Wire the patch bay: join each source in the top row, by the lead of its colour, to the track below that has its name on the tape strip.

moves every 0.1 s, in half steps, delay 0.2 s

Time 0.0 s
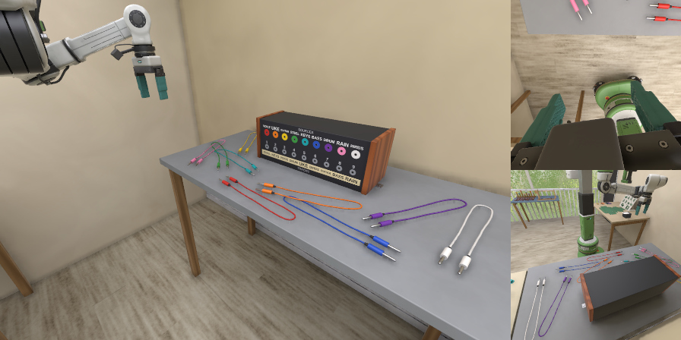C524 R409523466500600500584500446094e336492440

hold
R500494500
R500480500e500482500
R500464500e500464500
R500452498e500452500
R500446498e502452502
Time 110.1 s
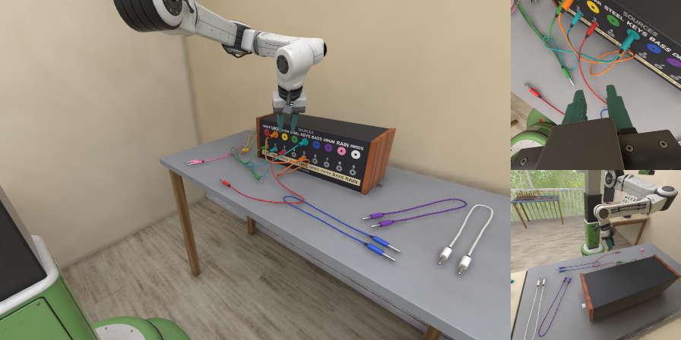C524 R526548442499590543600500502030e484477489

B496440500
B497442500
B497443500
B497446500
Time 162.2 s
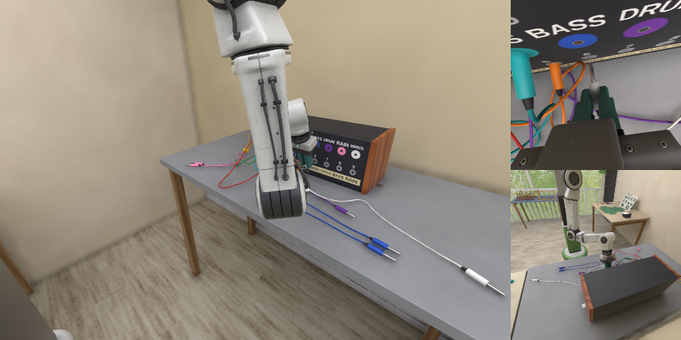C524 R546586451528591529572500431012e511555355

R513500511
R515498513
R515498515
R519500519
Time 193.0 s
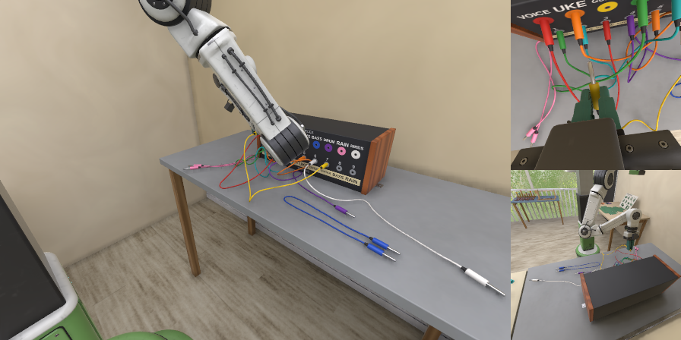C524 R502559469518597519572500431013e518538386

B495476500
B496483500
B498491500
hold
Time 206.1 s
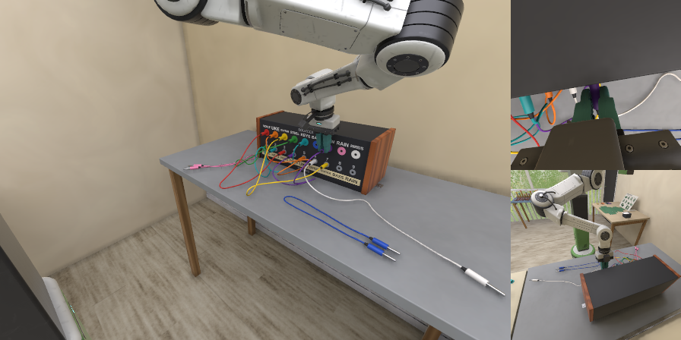C524 R559569447518597518572500431012e562486356

R517498519
hold
R509498509
R502498502
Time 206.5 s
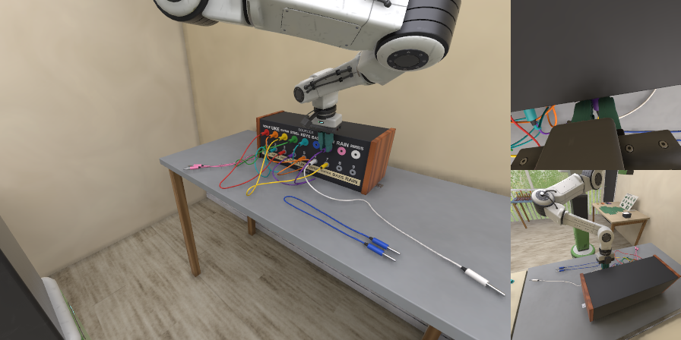C524 R561569449516597516572500431013e563485359

R500498502
hold
hold
R502498502502500500518
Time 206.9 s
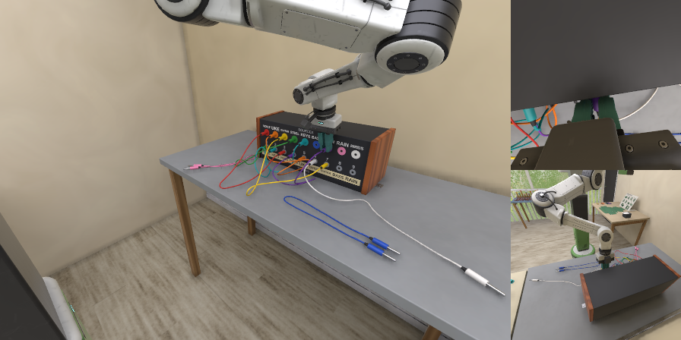C524 R561569449518597518572500431012e563486358

hold
hold
hold
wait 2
R498494496
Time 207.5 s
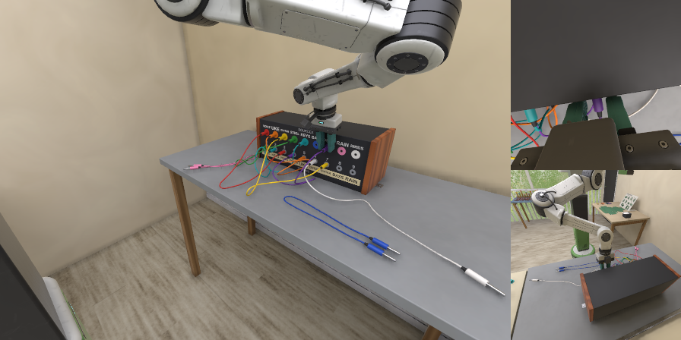C524 R561569449518597519572500431030e562486358

R497486490500502498500
R498476476500512498500
R501468456502522498500
R507468431502536498500e481494437
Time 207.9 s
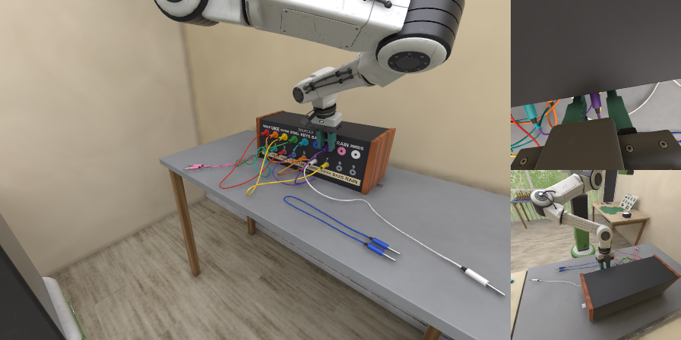C524 R561567448519596519571500429030e562485357

R512476411502548496500e472500422
R515492399502556496500e462514417
R520508392504560494500e452526415
R522518392502562494500e446532422
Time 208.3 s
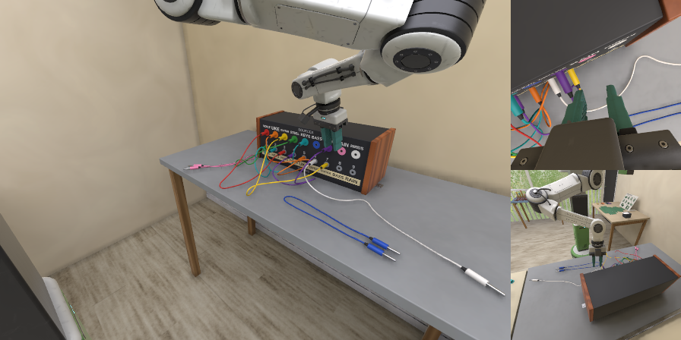C524 R562562433526596514548500412030e559484344

R524524392500564494500e445534430
R522528392500564494500e443532436
R522532392499564492500e442532442
R522534392497562492500
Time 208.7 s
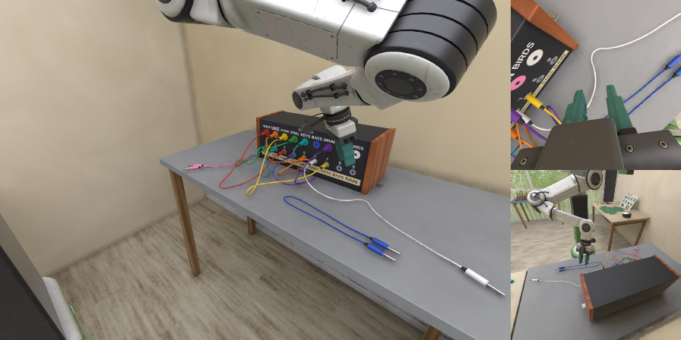C524 R567566410533594501504500400030e548490327

R522538394498562494500
R523540396498562494500
R521544396496562494500e450534474
R517544407496556494500e459528481
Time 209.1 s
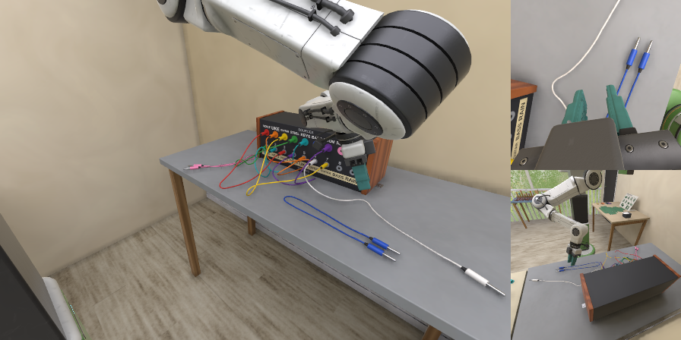C524 R572573387534593485459500409030e535498316

R514544421496548496500e467526488
R510538441498534498500
R507528461498520498500
R503516480498510498500
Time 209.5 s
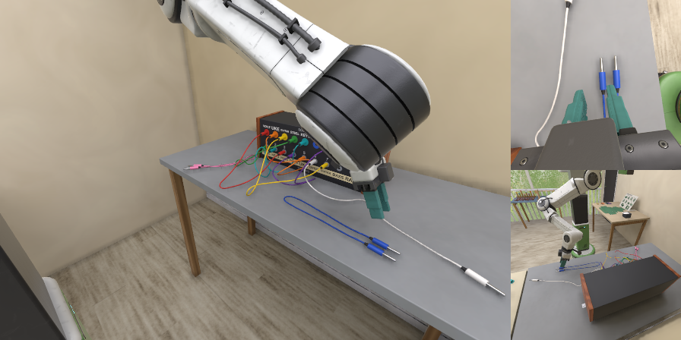C524 R575583369529591470428500431030e526504312

hold
R500500500500500500500
hold
hold
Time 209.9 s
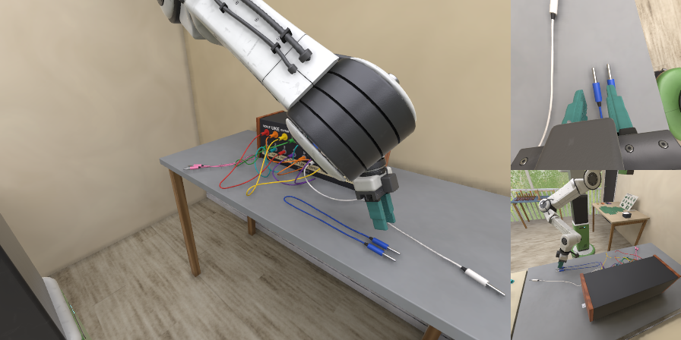C524 R576586365527590467423500436030e523507312

R500500500
R500502500500500500492
R500512500
R500524502
R500542502
R500554502e499522516
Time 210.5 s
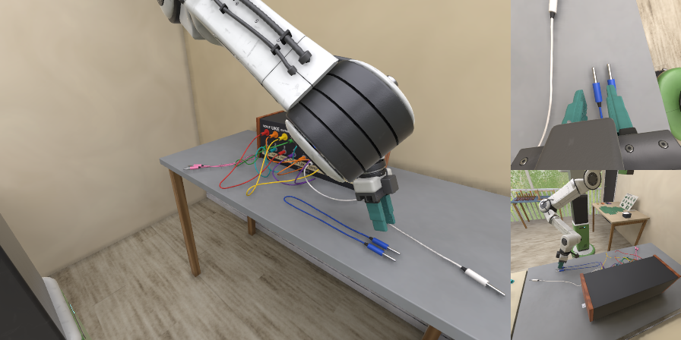C524 R576587365527591467423500436030e523507312

R500552502e501520516
R500540500e499516512
R500528500e499512508
R500516500
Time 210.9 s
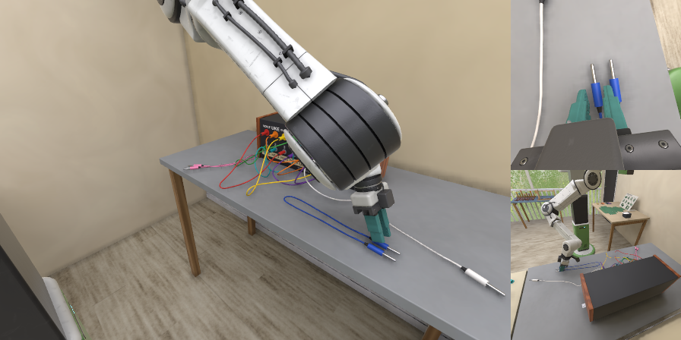C524 R576598365527591467424500436022e523511315

hold
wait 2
R500500500500502500478
hold
hold
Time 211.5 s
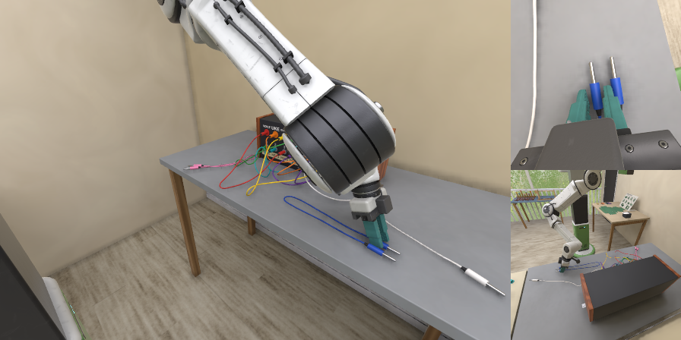C524 R576601365527591467423500436022e523513316

hold
hold
hold
hold
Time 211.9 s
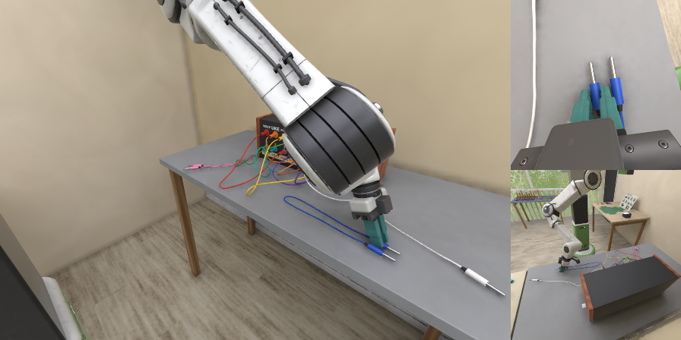C524 R576601365527591467423500436013e523513317

hold
R500492500500498500500
R500480500500496500500
R500460504500490500500
R499436508500478500500e508456473
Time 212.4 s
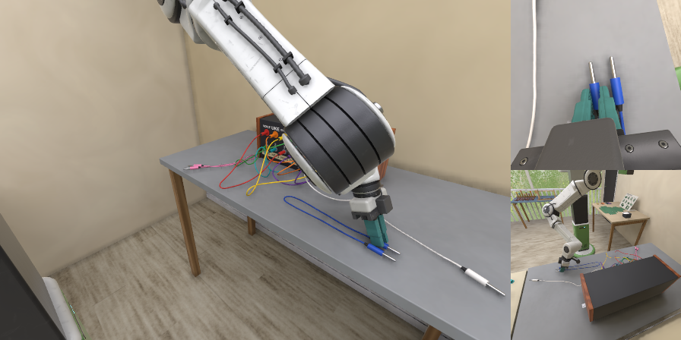C524 R576600366527591467423500436012e523513316

R495416516500464500500e514436465
R488404529500452500500e516424465
R481404547500444500500e522422474
R475414564500440500500e527428486
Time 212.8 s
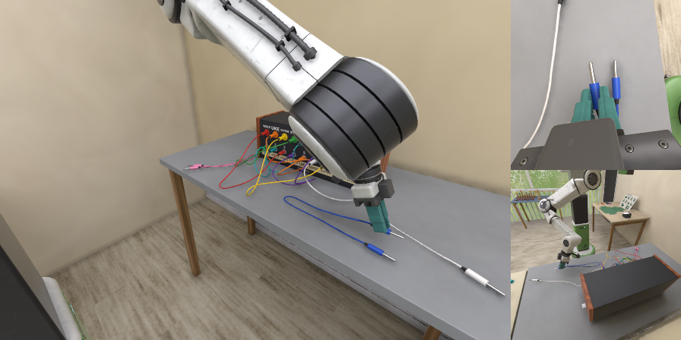C524 R576591367531591471431500427012e524505311

R468432581500438500500e534444502
R463450593500436500500e541462519
R459472603500436502500e548478533
R458490609500438502500e553492546
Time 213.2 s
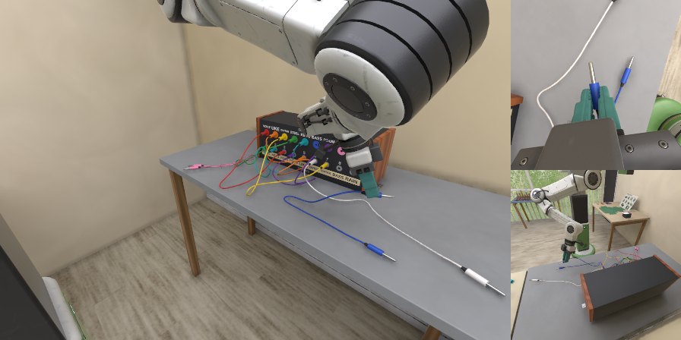C524 R571570380541590488471500404012e530490308

R460508611500438500500e556502558
R466524613502438500500e555510566
R478538608502438500500e551512568
R489550603500438500500e549510573
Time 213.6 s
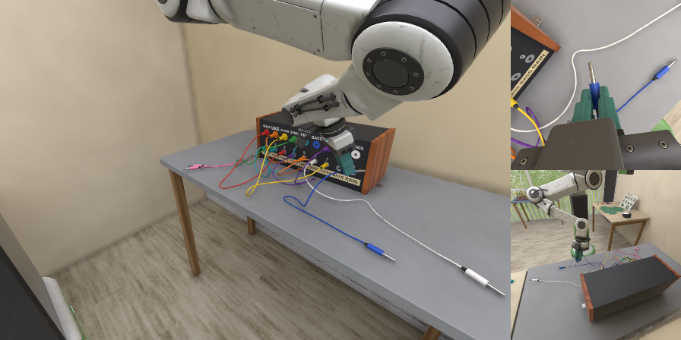C524 R562567403542591507517500401012e541488318

R501556590500444500500
R511558573502452502500e518528549
R516550553502464502500e502536528
R514536533502480500500e501524520
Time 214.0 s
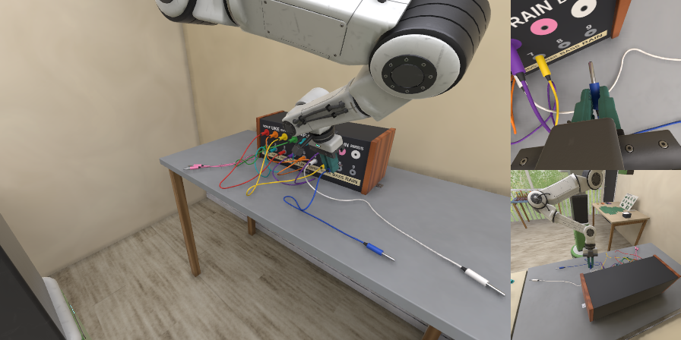C524 R559577424535591524558499418012e551490333

R509520517500490500500e503510514
Re500504506
hold
hold
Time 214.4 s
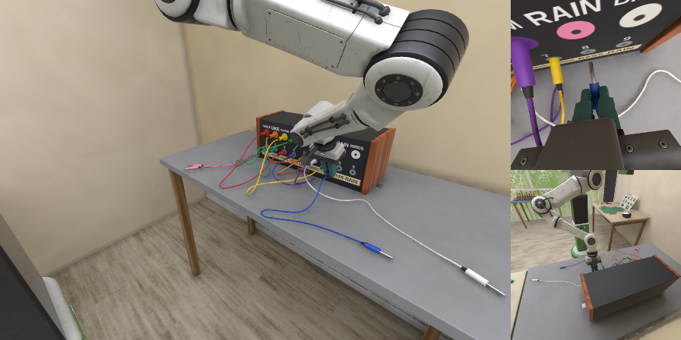C524 R562585433529591531572500430012e552495338

hold
R506500504
R511502509
R513502511
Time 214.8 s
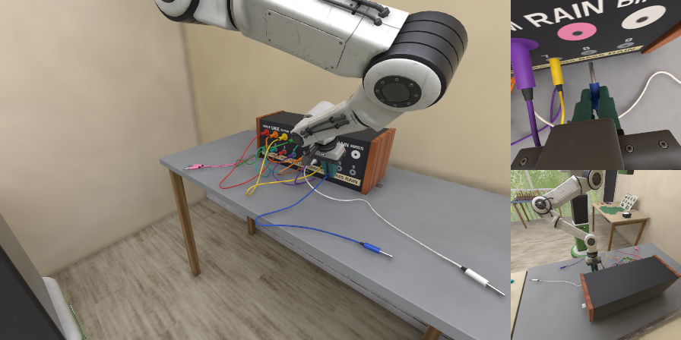C524 R562585433529591530572500430012e552495338

R511500511
R511498511
R511498511
hold
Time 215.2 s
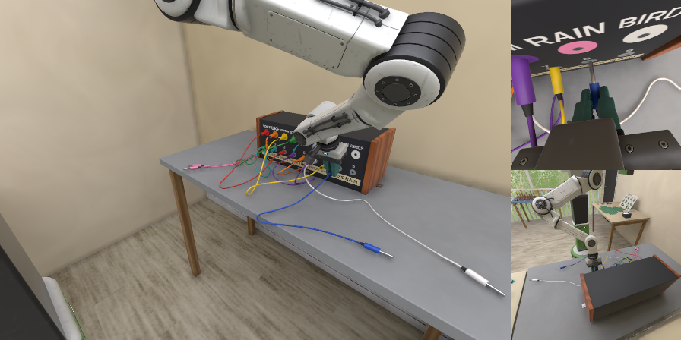C524 R565586435529591530572500430012e553495340

hold
hold
R500500500
R502500500
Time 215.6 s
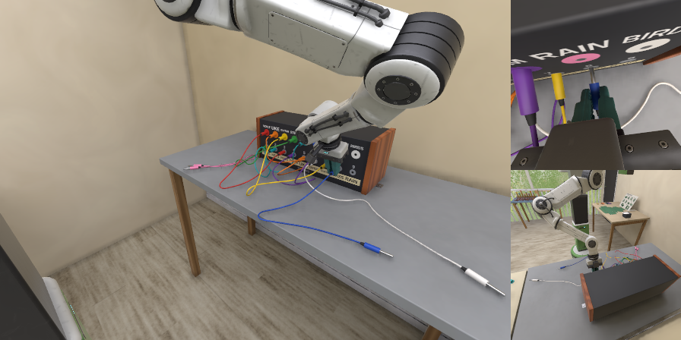C524 R566586436529591531572501431012e554495342

R509500507
R515498513
R519498519e512494521
R524498522e512496525
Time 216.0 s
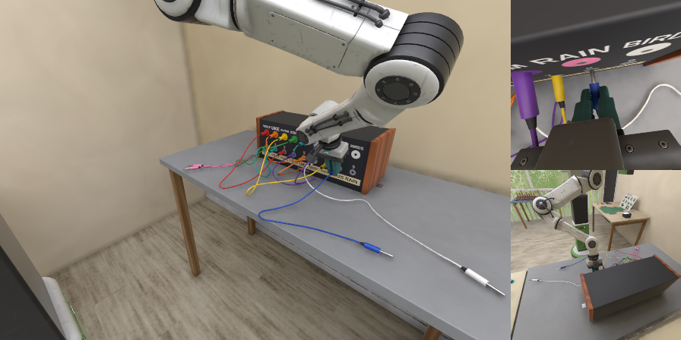C524 R566586437529591530572501431012e554495342

R526498526e512496525
R530498530e510500525
R522498521e505500516
R519498517
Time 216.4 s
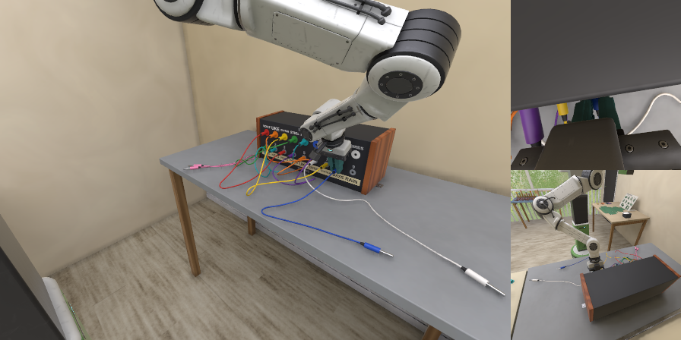C524 R569586440528591530572501430012e557494347

R509496507
R502496498
R500496496
hold
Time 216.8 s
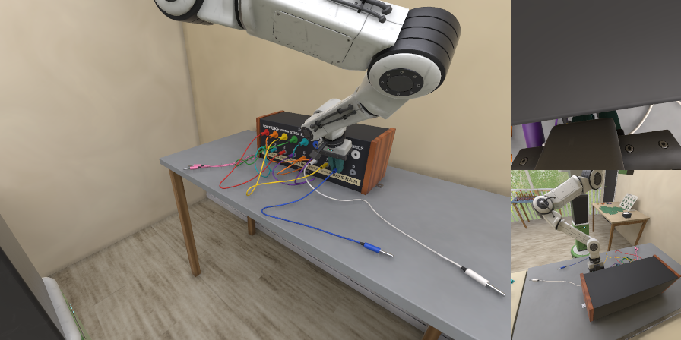C524 R570586441528592529572500430012e557493348

hold
R500498498500500500518
hold
hold
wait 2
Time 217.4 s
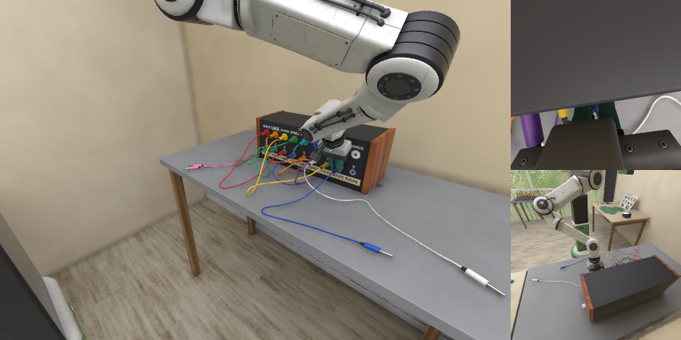C524 R570586441528591531572501431012e556494347

R498498500
hold
hold
R498494496500502500500
R497486490500504500500
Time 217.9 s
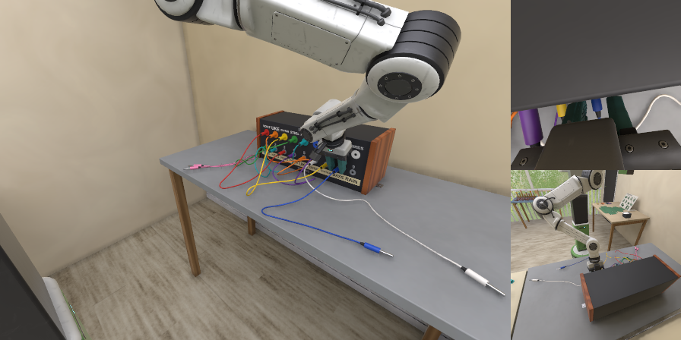C524 R570586440529591530572501431030e556494346

R496474474500510500500
R495466452498522500500
R497462428496536502500e482484447
R499466408496550504500e473486436
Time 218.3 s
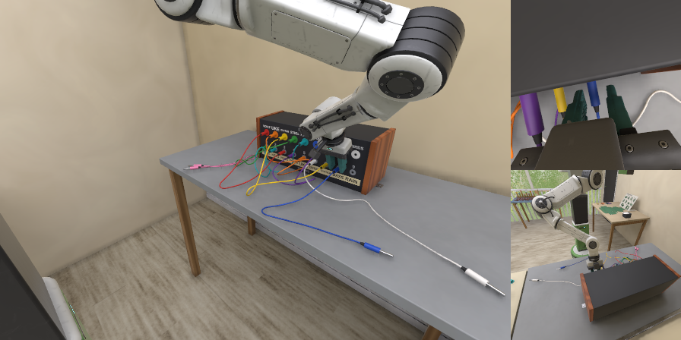C524 R570584439529591530570501429030e555493344

R502476394496558506500e461496429
R504486387497562508500e453504429
R504498385497564508500e447510432
R502504384499564508500e443508434
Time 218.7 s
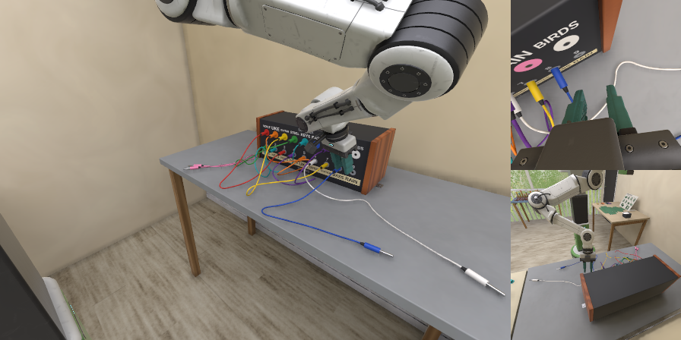C524 R569576420535592517542500409030e549491331

R502510384498564506500e439510438
R500514386498564506500e438512442
R498518388501564508500e434514447
R498522388501564508500e434512451
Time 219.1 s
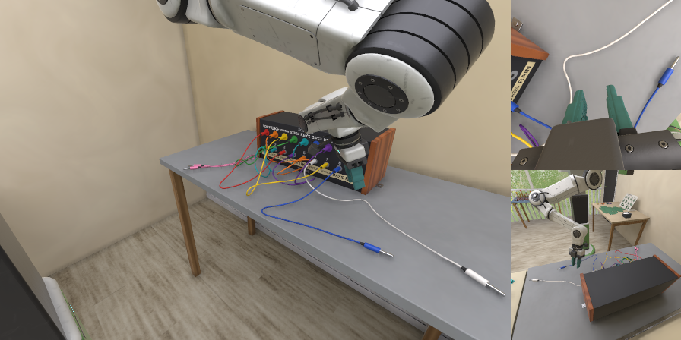C524 R570576398534594502503501400030e537493316

R497526398502558506500e437514460
R498532414502548506500
R497528436500534504500
R499522458500522502500
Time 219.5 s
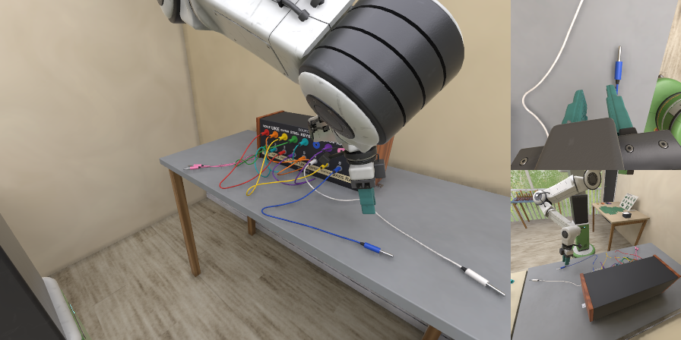C524 R569581372525596487453500412030e523496306

R498514478
R499506492500504500500
hold
hold
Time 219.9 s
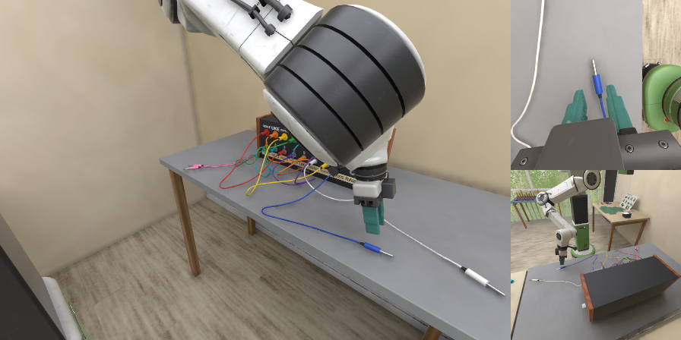C524 R569586362520597484438500422030e517498303

R500500500
R500502500500498500500
R500512500
R502524500500498500500
R502542500500496500500
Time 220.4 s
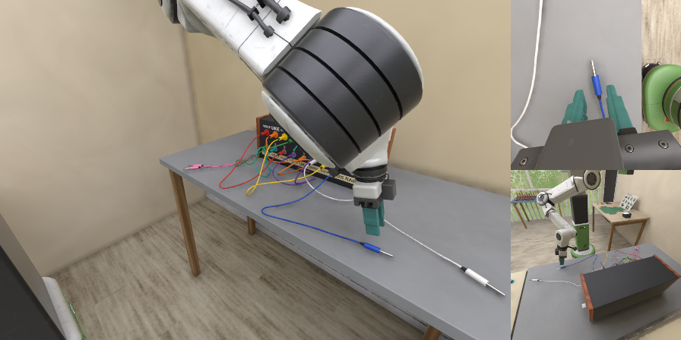C524 R569586362520597484438500422030e517498303

R502554500e501524514
R500552500e501524514
R500540500
R498526502
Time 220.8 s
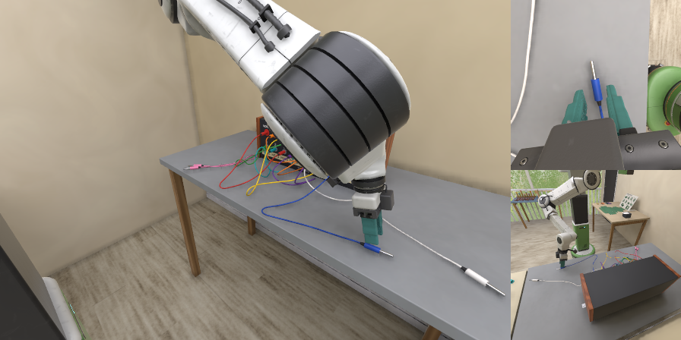C524 R569593362520597484439500421030e517502305

R500516500
hold
hold
hold
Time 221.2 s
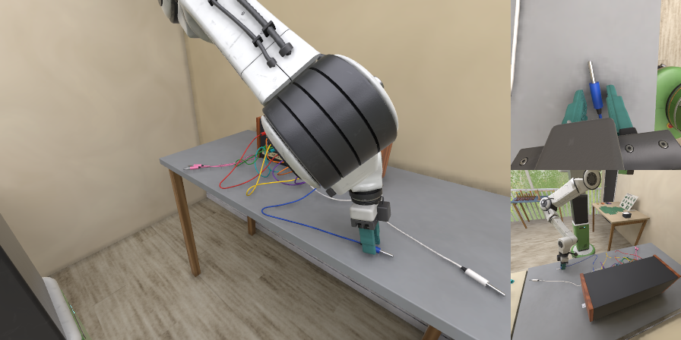C524 R569601362521597484439500421030e517506307

hold
R500500500500500500470
hold
hold
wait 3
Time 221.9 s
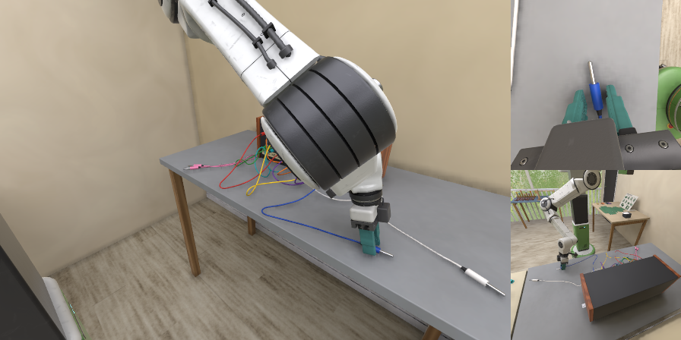C524 R569601362521597484439500421025e516506307

hold
hold
R500496500
R504488496
R508474493
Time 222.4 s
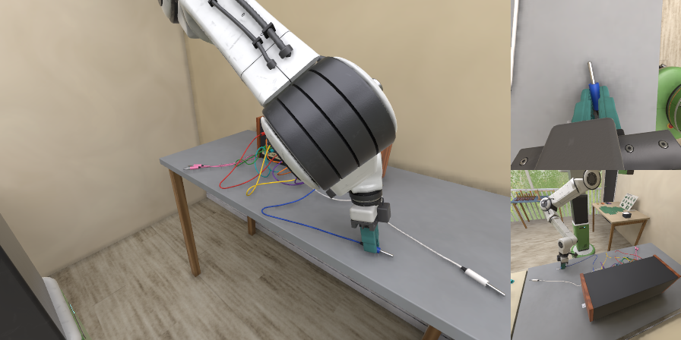C524 R569601362521597484439500421012e517506307

R513452489
R515430489500498500500e511450479
R516410497500496500500e517438479
R509402511500492500500e519436483
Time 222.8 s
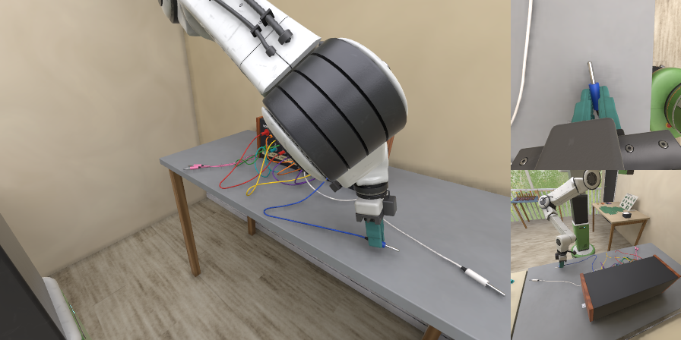C524 R571596361521597484439500420012e517503305

R496402532500484500500
R484410549500474500500
R473424568500464502500
R464438581500458502500e543462517
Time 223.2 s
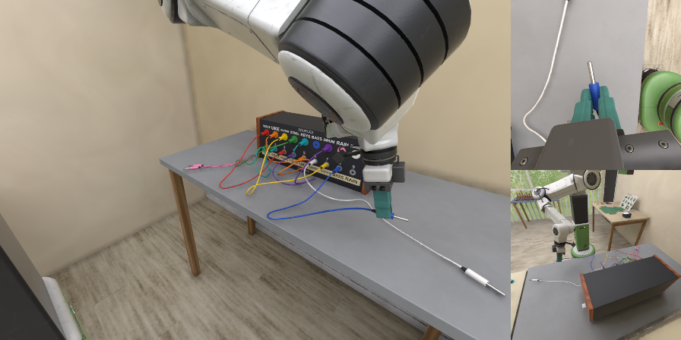C524 R572574365523596486447500415012e520490302

R456450589500454500500e550472528
R454462588500456500500e551482534
R466478563500470500500
R482490533500486500500
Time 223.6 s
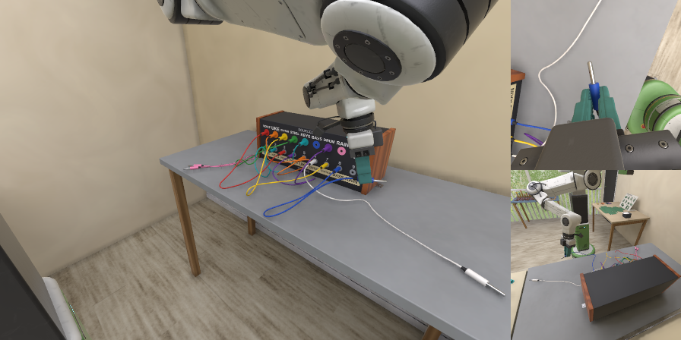C524 R564561382525597493475500403012e528482305

R491496517500492500500
R493496515500494500500
R493496513500494500500
R493496513500494500500
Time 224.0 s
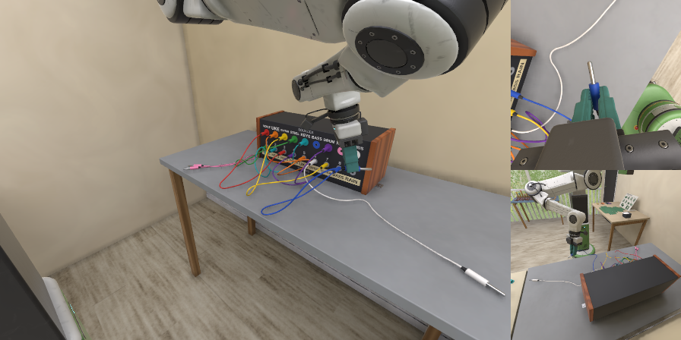C524 R560559389526596496487500401012e534482309

R493496515500494500500
R493496515500494500500
R493496515500494500500
R491496513500492500500
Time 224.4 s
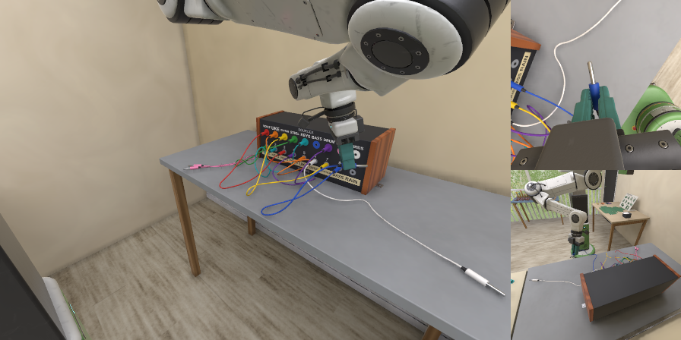C524 R559558392526596497491500400012e536482311

R491498517502492500500e490534503
R491500521502490500500e452610501
R493500519500492500500e417670512
R493494513498494500500e400684535
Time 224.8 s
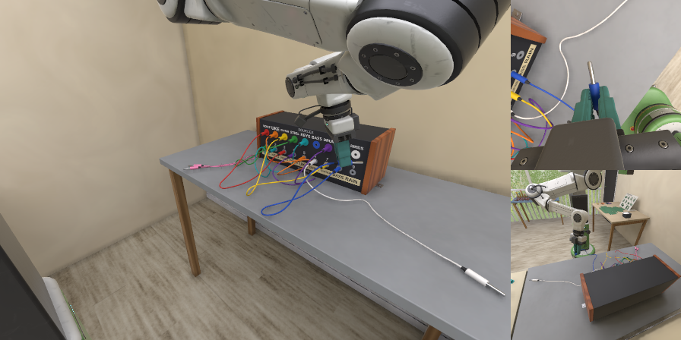C524 R557558395526596499497500400012e536484312

R489492519498492500500e402672565
R484494531500486498500e416648586
R479494540500482498500e438614591
R479494542498482500500e462578579
